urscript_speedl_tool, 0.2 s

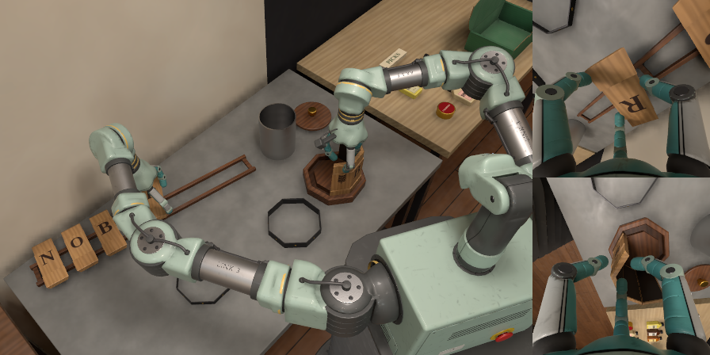R 167 965 784, -1 100 -3, -11 3 99, 36, tips 0 -30 147, 21 12 146, -21 13 146. L -323 1025 709, 19 98 3, -94 19 -28, 79, tips 0 38 148, 44 -29 146, -43 -29 146. Base. Camera 1131, -3 80 60, 100 3 0

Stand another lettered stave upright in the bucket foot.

speedl(in_tool([0.064, -0.032, -0.178, 0.00, 0.19, 1.00]), a=5) # right
rq_move(171) # right
set_thumb([0.000, 0.007, 0.001]) # right
set_index([0.000, 0.000, 0.000]) # right
set_middle([0.000, 0.000, 0.000]) # right
speedl(in_tool([0.027, -0.256, -0.019, 0.74, 0.00, 1.27]), a=5) # left
rq_move(140) # left
set_thumb([0.000, 0.000, 0.000]) # left
set_index([0.000, 0.000, 0.000]) # left
set_middle([0.000, 0.000, 0.000]) # left
set_base([0.000, 0.000, 0.00])
